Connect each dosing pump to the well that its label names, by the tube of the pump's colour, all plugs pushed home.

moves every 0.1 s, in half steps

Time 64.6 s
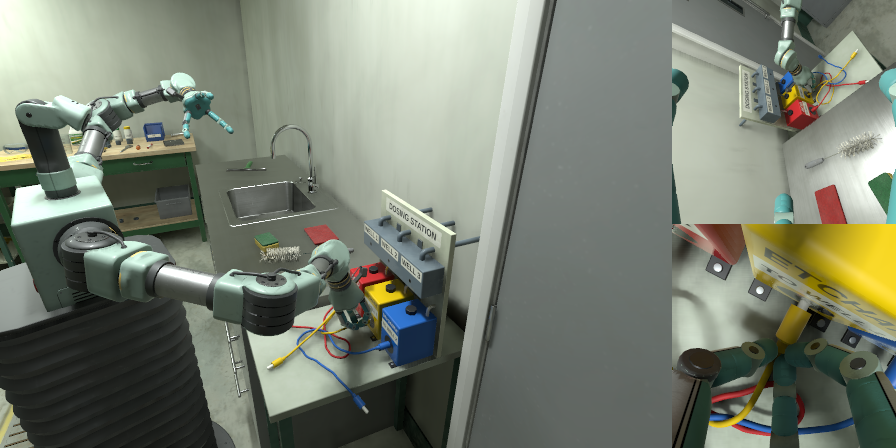C524 R514671457528595512536501407003t500486646i508505644m496503648e472600387 L402547553557538427420543459142t500582647i571459647m429459647e304545574

R499498498500500500500
hold
hold
hold
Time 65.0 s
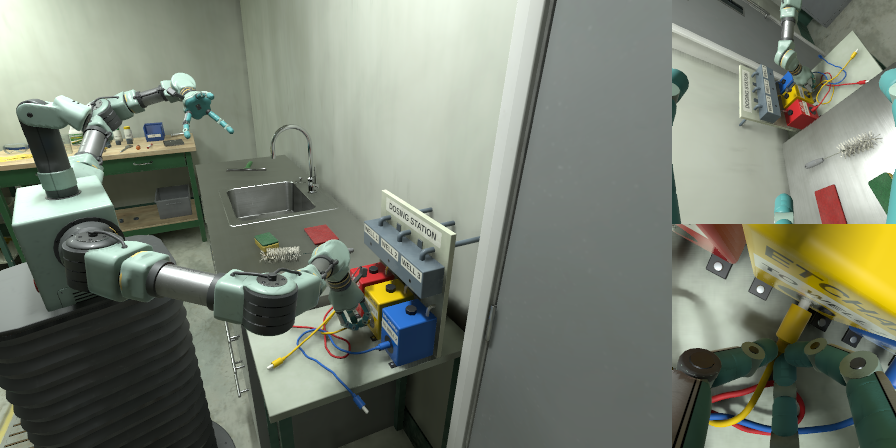C524 R514671457527596511536501407003t500486646i508505644m496503648e472600387 L402547553557538427420543459142t500582647i571459647m429459647e304545574

R499498498500500500500
hold
hold
hold
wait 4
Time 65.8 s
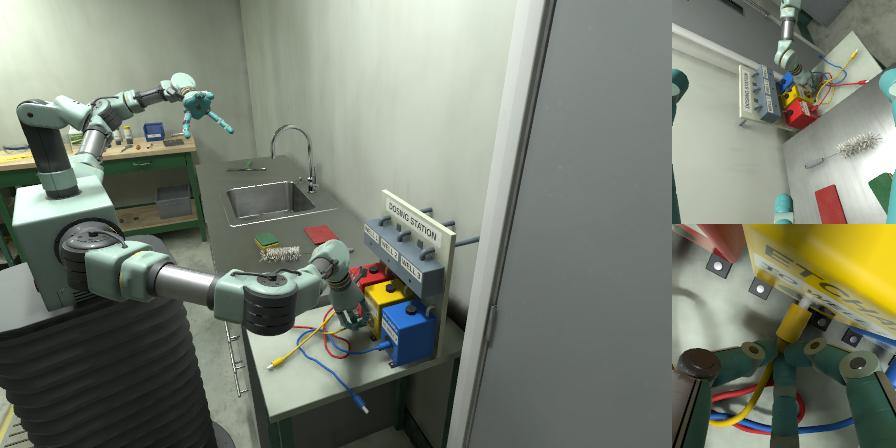C524 R514671457527596511536501407003t500486646i508505644m496503648e472600386 L402547553557538427420543459142t500582647i571459647m429459647e304545574

hold
Rt500504498i498499499m508495495
R503496501501500497500t500500499i503502500m500499497
R506496501502500496500t500495500i508505502m490505499
Rt500494500i509506502m486507499
R503496501t500494501i509504503m486507500
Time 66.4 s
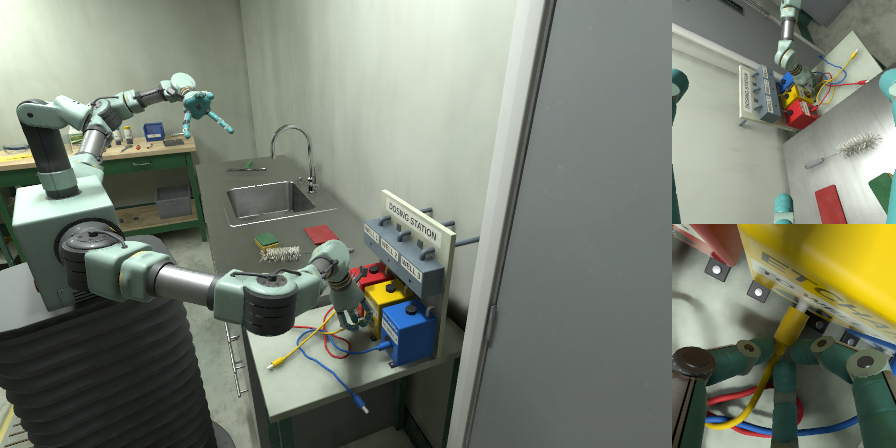C524 R515670457529595512536501407015t500482646i514509645m489507646e472600386 L402547553557538427420543459142t500582647i571459647m429459647e304545574

Rt500497501m492504501
Ri502501501
hold
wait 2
R497498499499500498500
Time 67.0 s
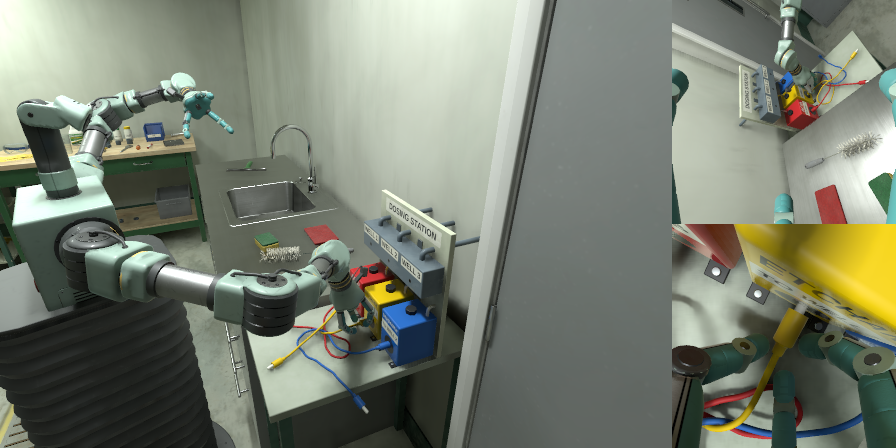C524 R515670458529595512536501407027t500479647i518511647m481511647e472600386 L402547553557538427420543459142t500582647i571459647m429459647e304545574

R497500502497498492500
R493502504494498484500
R493502504492496481500
R493502504493496483500
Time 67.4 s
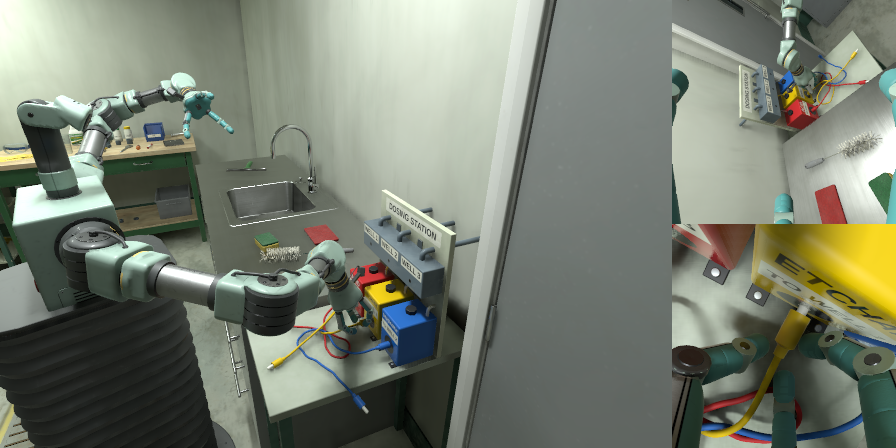C524 R515671458534593510537496407027t500479647i518511647m481511647e472600387 L402547553557538427420543459142t500582647i571459647m429459647e304545574

hold
hold
hold
Ri500499500
hold
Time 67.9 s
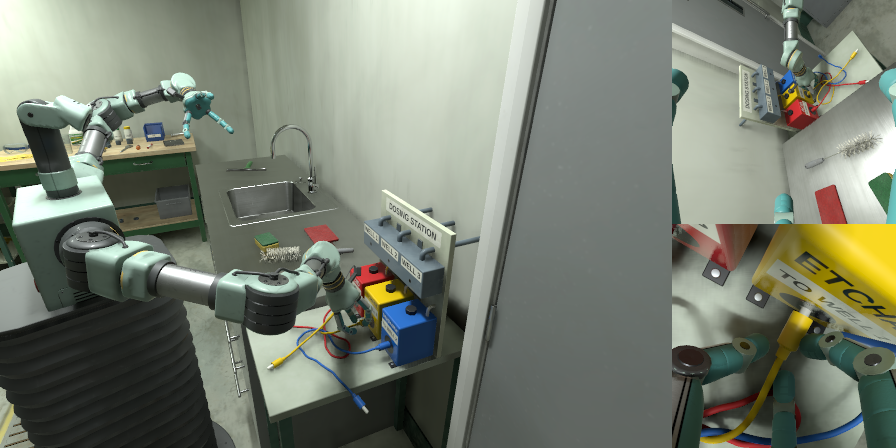C524 R515671458539592509538493408027t500479647i518511647m481511647e472600387 L402547553557538427420543459142t500582647i571459647m429459647e304545574

Rt500504500m504498500
Rt500506500m505497500
Rm505497500
Rt500506500m505497500
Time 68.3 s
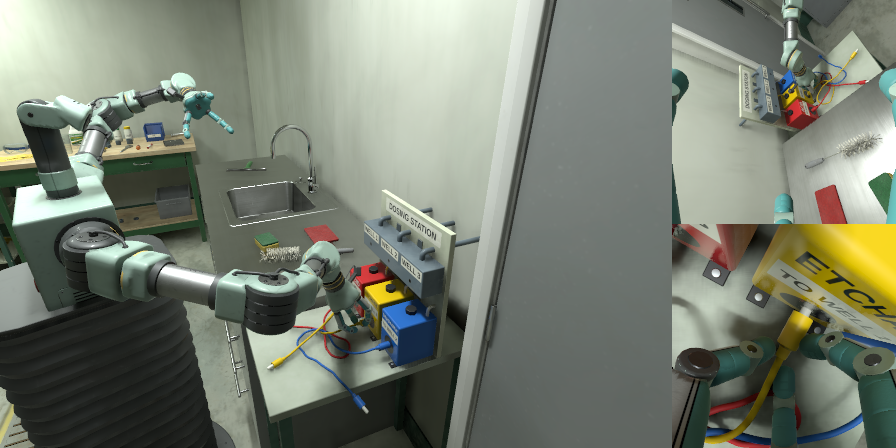C524 R514671458539592509538493408020t500484647i518511647m486508647e472600387 L402547553557538427420543459142t500582647i571459647m429459647e304545574

Rt500505500m505497500
Rt500506500m506497500
Rt500500499m506496499
Rm507496499
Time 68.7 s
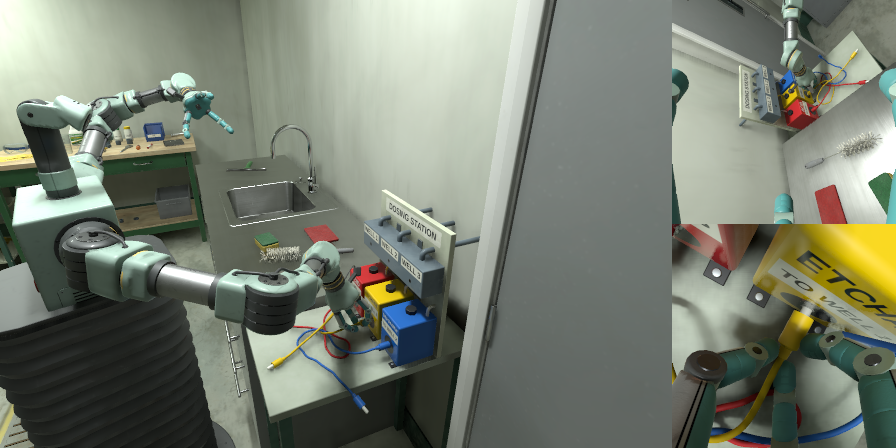C524 R514671458538592509538493408016t500486647i518512647m490507648e472600387 L402547553557538427420543459142t500582647i571459647m429459647e304545574

Rm507495498
Rm507495498
Ri499499499m504497498
Rt500514493i482489490m519489486
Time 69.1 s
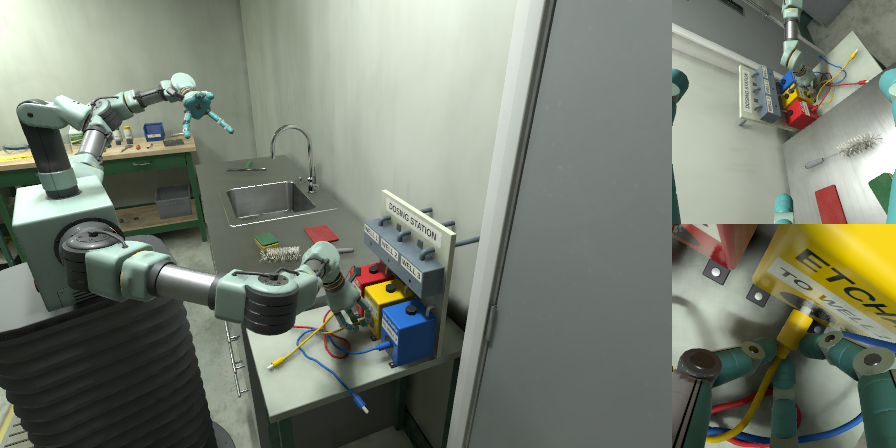C524 R514671458538592509538493408014t500485647i518511647m492505648e472600387 L402547553557538427420543459142t500582647i571459647m429459647e304545574

Rt500528483i467480475m534480468
Rt500536472i460476460m542476450
Ri471479469m539476453
Rt500530476i474481472m537478455
hold
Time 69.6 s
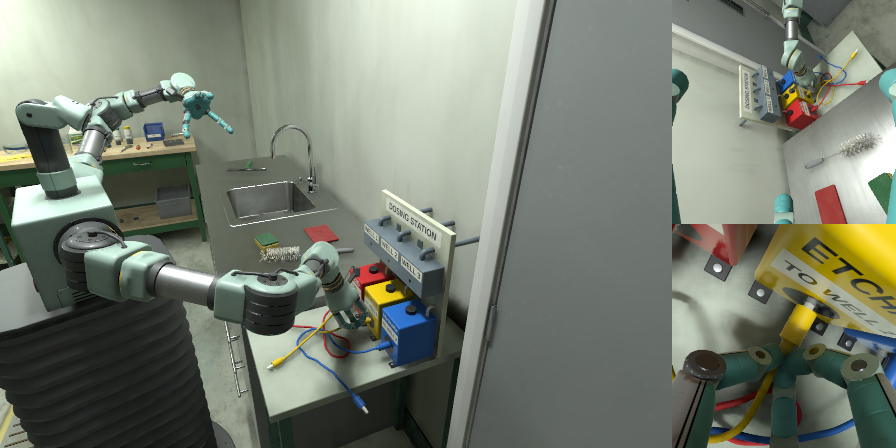C524 R514672458538592509538493408000t500492644i504505640m497502644e472600387 L402547553557538427420543459142t500582647i571459647m429459647e304545574

hold
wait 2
R511492505
R520490508
R527488511
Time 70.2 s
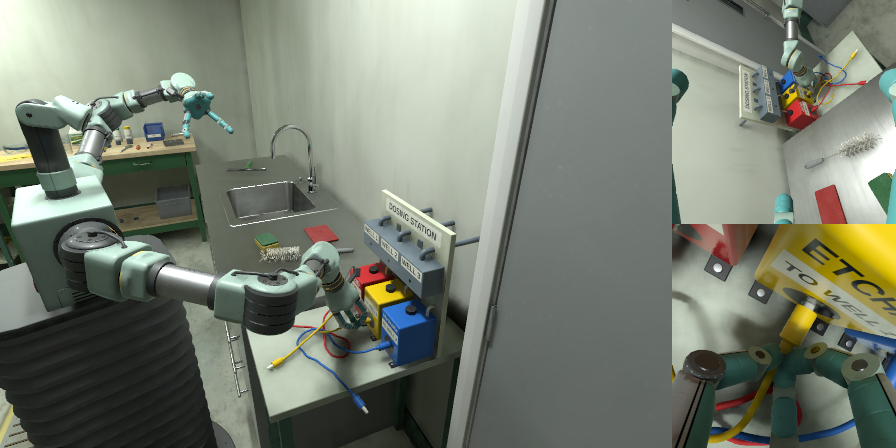C524 R514672458537592509538493408000t500492644i504506640m498502644e472600388 L402547552557538427420543459142t500582647i571459647m429459647e304545574

R532488512
R539486515
R544486516
R544486516
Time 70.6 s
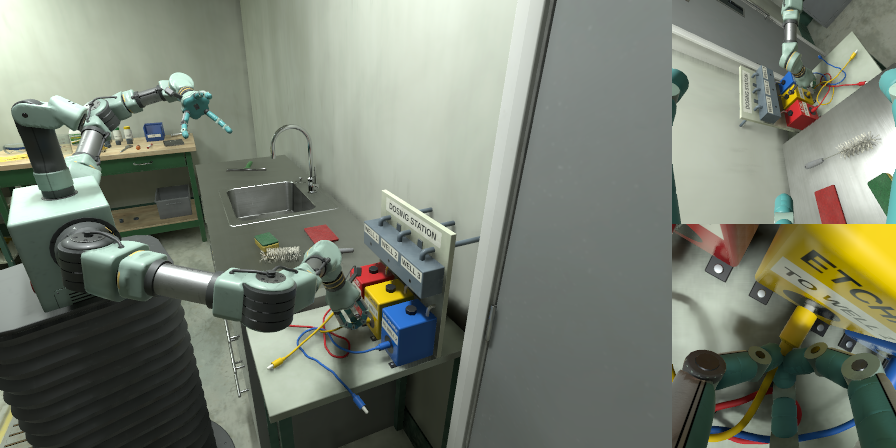C524 R514671458536593508538493408000t500492644i504506640m498502644e472600389 L401547552557537427420543459142t500582647i571459647m429459647e305545574

hold
Rm537478456
hold
hold
R524486511
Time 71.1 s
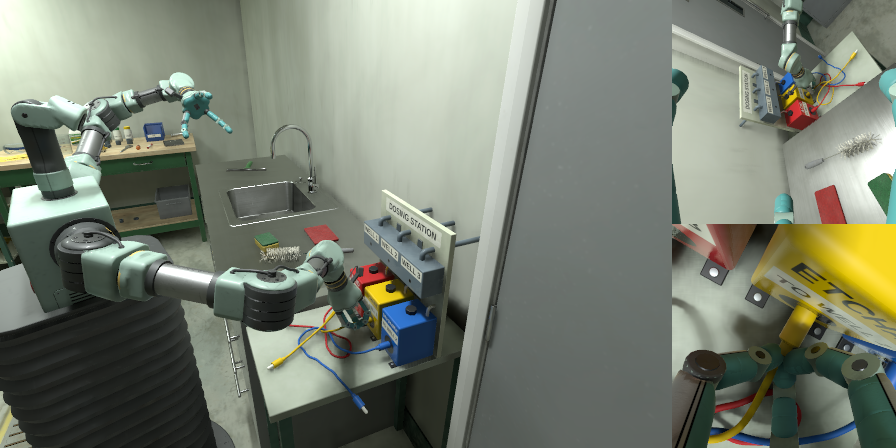C524 R515672458536593508539493408000t500492644i504506640m498502644e472600390 L401547552557538427420543459142t500582647i571459647m429459647e305545574

R514488507
R502490503
R494492499
R493492500
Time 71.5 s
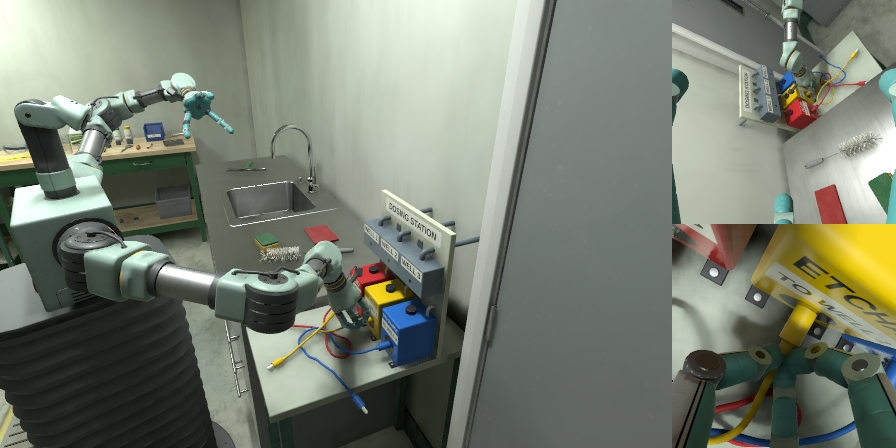C524 R515672458537592508538493408000t500492644i504506640m498502644e472600388 L403547553557538427420543459142t500582647i571459647m429459647e305545574

hold
hold
hold
Rt500494503i508502507m497501502
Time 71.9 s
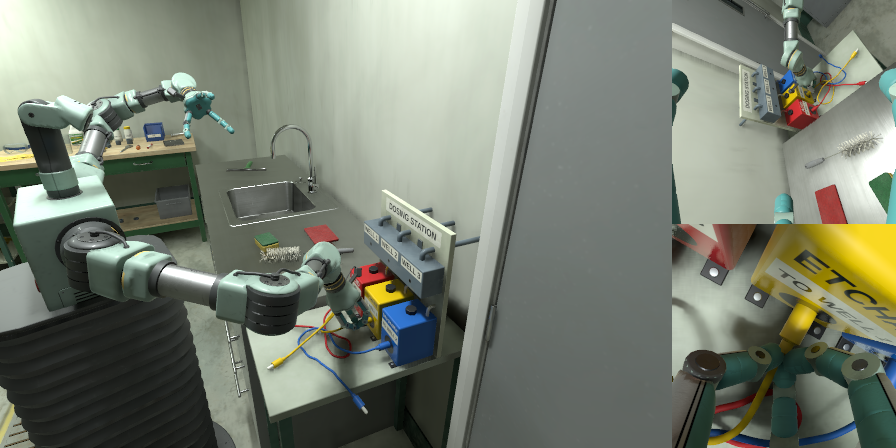C524 R515672458538592509538493408000t500492644i504505640m498502644e472600387 L403547553557538427420543459142t500582647i571459647m429459647e304545574

Ri507501507
Rt500487503i513505507m482510502
Rt500490501i508503502m480509500
R494492502t500494500i509503501m481509499
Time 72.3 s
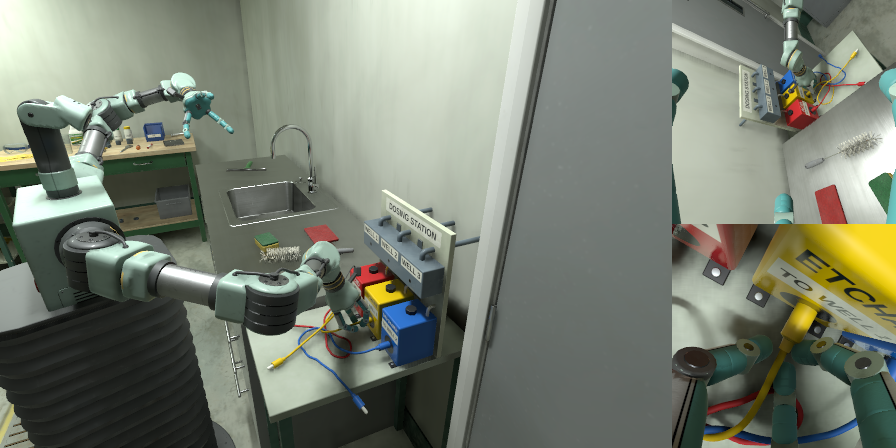C524 R514671458538592509538493408019t500479647i512510646m485509647e472600387 L402547553557538427420543459142t500582647i571459647m429459647e304545574

R496490501t500500499i508501501m494503500
R493488500i507501501m502499500 L499498498
R493486500i505500501
R492486498i502499500m504498500
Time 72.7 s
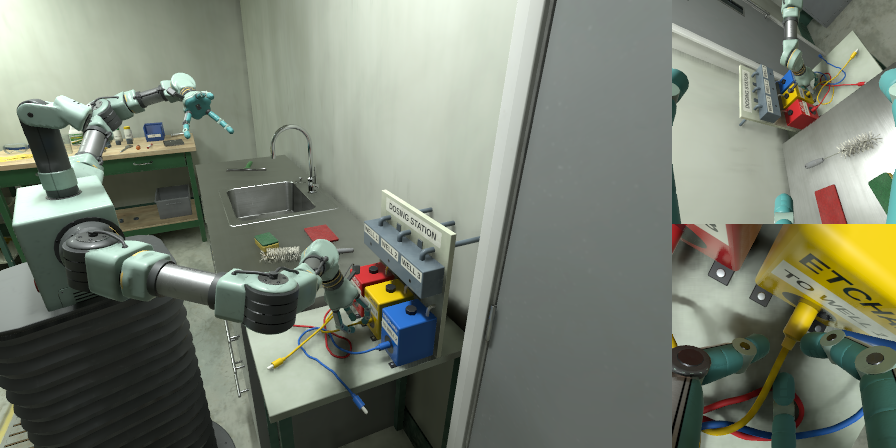C524 R514670459539592509538493408029t500479646i520511647m479512646e472599387 L402547553557538427420543459142t500582647i571459647m429459647e304545574

Ri498499499
hold
hold
hold
R497492499t500496500i502502500m497502500
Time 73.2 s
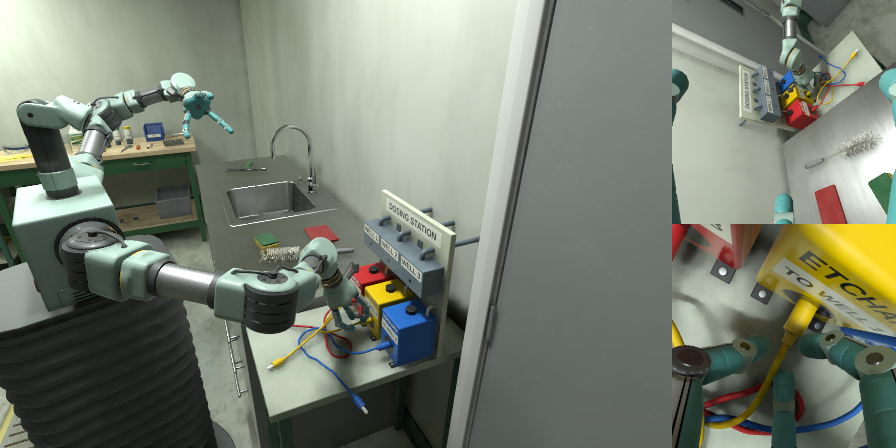C524 R513669459539592509538493408026t500479646i519510646m482510646e472599387 L402547553557538427420543459142t500582647i571459647m429459647e304545574

R493484497
R487468494
R479456490500504500500
R467446486500516500500
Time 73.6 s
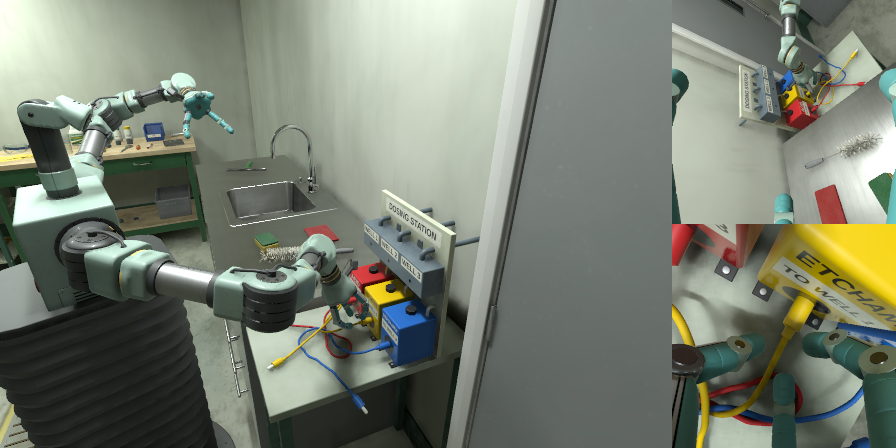C524 R512665458539592509538493408032t500475646i521512646m479512646e472597385 L402547553557538427420543459142t500582647i571459647m429459647e304545574

R455444482498530501500
R447450478499548503500
R442460478498564504500
R442468478499574506500
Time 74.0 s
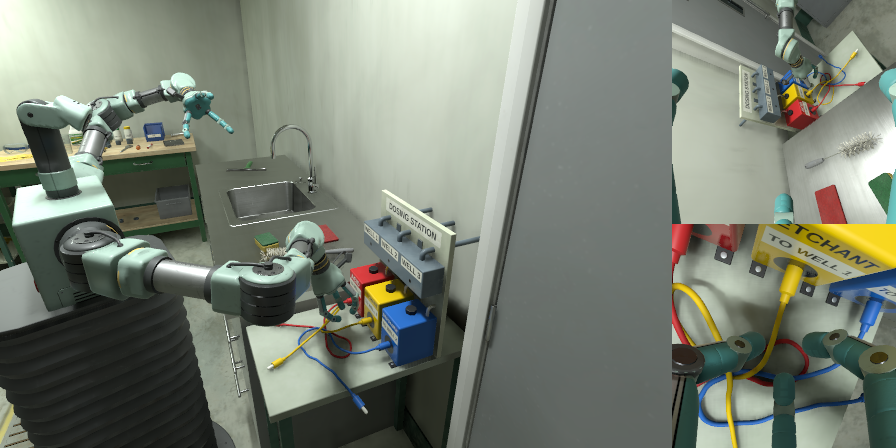C524 R504657455538592500517493402032t500475646i521512646m479512647e472593385 L402547553557538427420543459142t500582647i571459647m429459647e304545574

R446472481499578506500
R451474480501580504500
R453476481501580504500
R456478481501580504500
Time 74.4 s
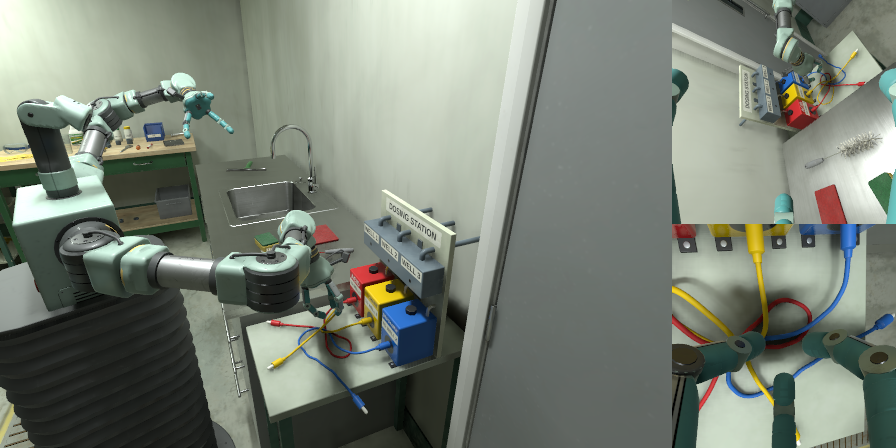C524 R496653451532593484473493404033t500475646i521512646m479512647e473590390 L402547553557538427420543459142t500582647i571459647m429459647e304545574

R459482482501580504500
R461484481501580504500
R462484482501580504500e503490519 Le508500502
R462486482502578503500e503494515
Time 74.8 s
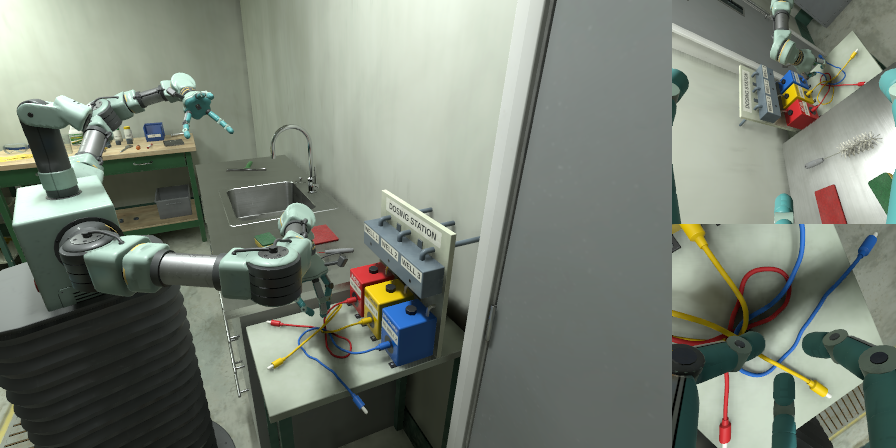C524 R489651448520594473434493425033t500475646i521512646m479512647e474589394 L402547553557538427420543459142t500582647i571459647m429459647e304545574

R463488481502580503500e501500504
R463490481504580502500e499508498
R465494480504580502500e500508493
R466494482504578502500e498508487
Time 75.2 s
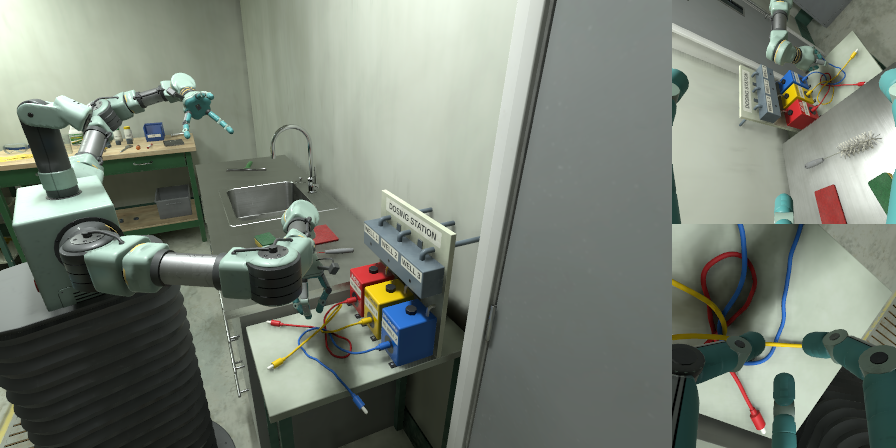C524 R483650445506595469408493461033t500475646i521512646m479512647e474590393 L402547553557538427420543459142t500582647i571459647m429459647e304545574

R466498482504578502500
R469502482504580502500
R468506481506580501500
R468508481506580501500
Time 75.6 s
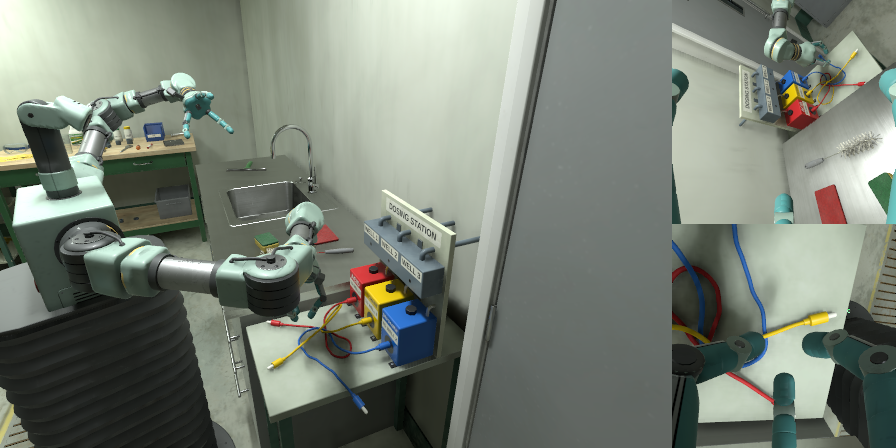C524 R477650443491596472400492504033t500475646i521512646m479512647e473593389 L402547553557538427420543459142t500582647i571459647m429459647e304545574

R468514481504578499500
R469522482504580499500
R472532483504578499500
R472552483504574499500
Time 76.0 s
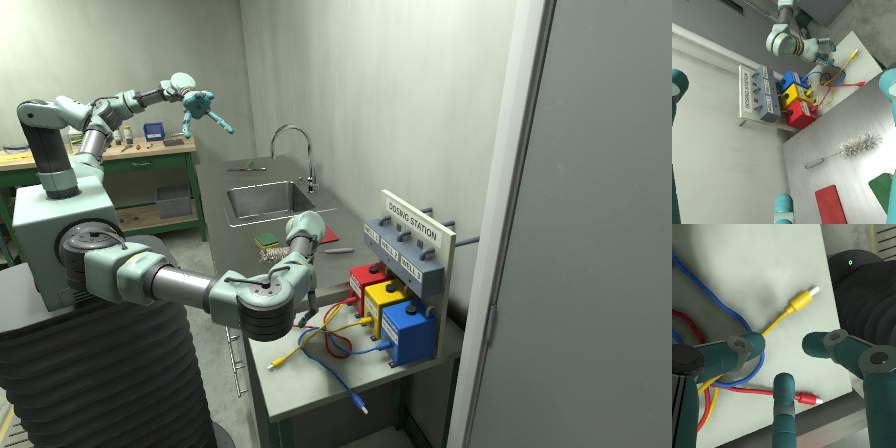C524 R472653440481596481412492547033t500475646i521512646m479512647e470600382 L402547553557538427420543459142t500582647i571459647m429459647e304545574

R474568483503564498500
R479572487502546499500
R484562491502526499500
R491540497500512500500
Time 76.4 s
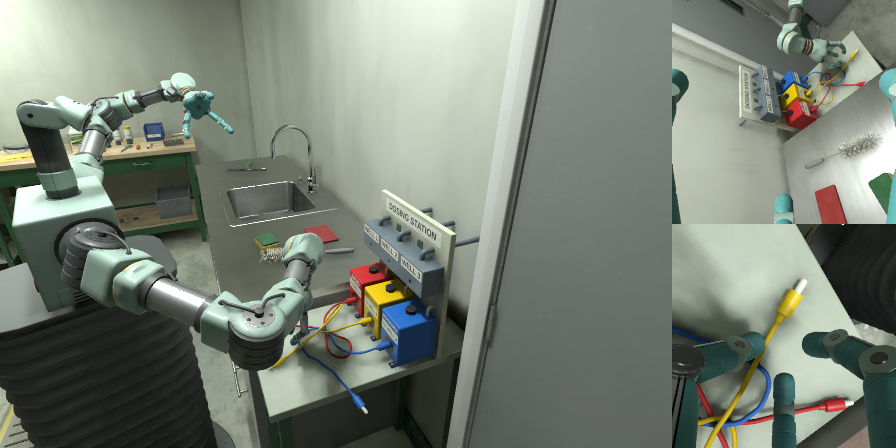C524 R469664438477597489429491570033t500475646i521512646m479512647e467609376 L402547552557538427420543459142t500582647i571459647m429459647e304545574

hold
hold
hold
hold
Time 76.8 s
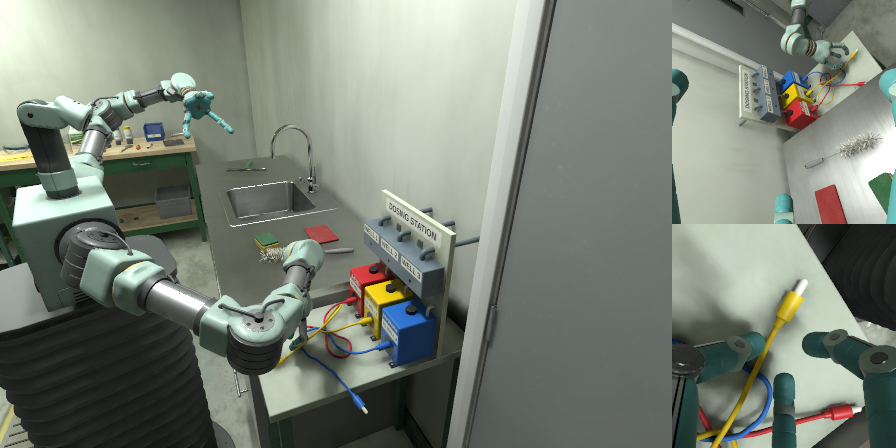C524 R468667438477597489431491572033t500475646i521512646m479512647e466611376 L402547553557538427420543459142t500582647i571459647m429459647e304545574

R496510493502502499500
R492524488502504499500
R487540484500508500500
R486550483500510500500
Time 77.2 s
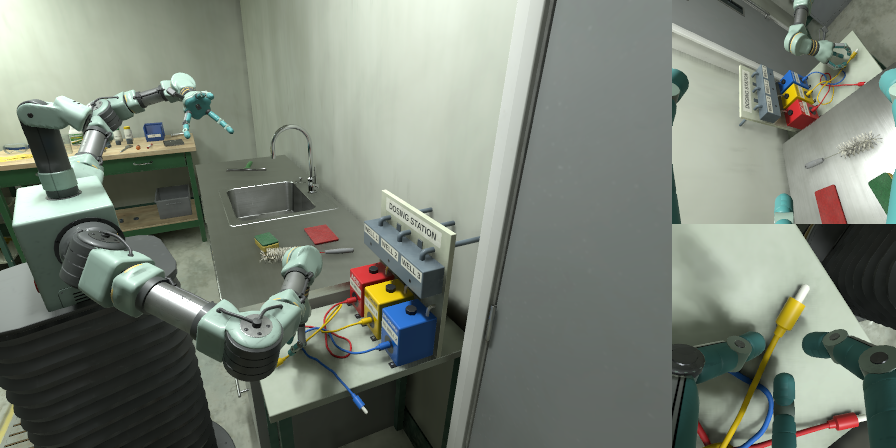C524 R467671437477597490433491573033t500475646i521512646m479512647e465612374 L402547553557538427420543459142t500582647i571459647m429459647e304545574

R488550486
R491544489
R494530494
R495520496
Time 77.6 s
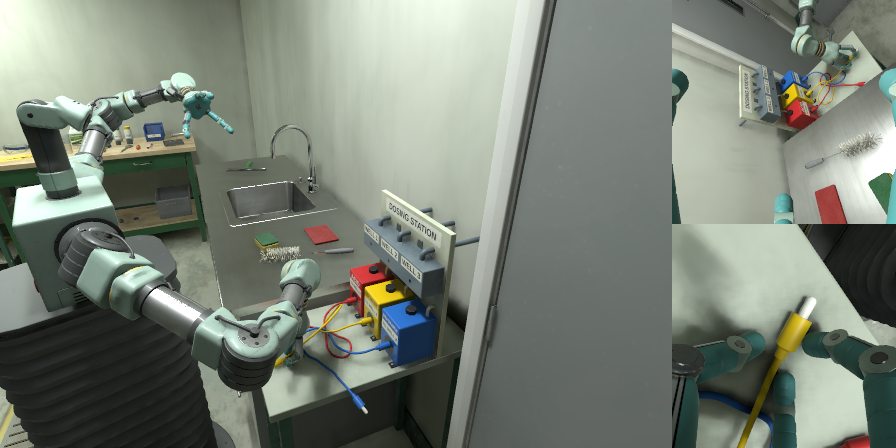C524 R466678436476597491435491575032t500475646i521512646m480512646e463616373 L402547553557538427420543459142t500582647i571459647m429459647e304545574

hold
Rm498500501
Rt500500501m497501502
Rm496501502
hold
Rm495500502
R496510498t500504500i496498500m501498501
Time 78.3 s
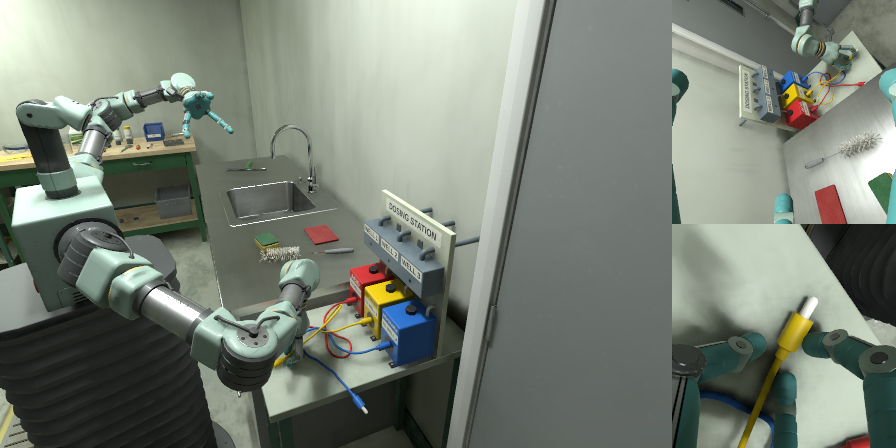C524 R466678436477597491435492575031t500476646i521512646m481512645e463616373 L402547553557538427420543459142t500582647i571459647m429459647e304545574

hold
Rt500504500i496498500m502498501
Rt500503500i496497500m501498501
R495508496t500503501i496497500m501498501
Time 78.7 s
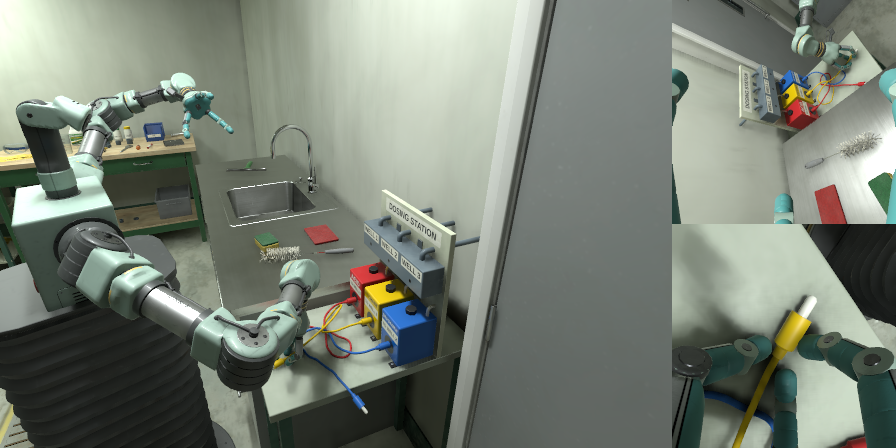C524 R466678436477597491435492575022t500481646i517510646m485510645e463616373 L402547553557538427420543459142t500582647i571459647m429459647e304545574

Rt500503501i496497500m501498501
Rt500503501i496497500m501498501
Rt500498501i501500500m501498501
Ri501500499m502497501
